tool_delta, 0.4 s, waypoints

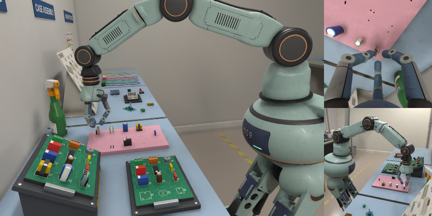R -262 337 892, 0 100 0, -98 0 -19, 22, tips 0 -19 146, 16 9 146, -17 9 146. Base. Camera 400, -1 31 95, 100 3 0

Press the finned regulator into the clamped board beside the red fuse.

R500500511499500500507t500497500i503502500m497502500 B500501500
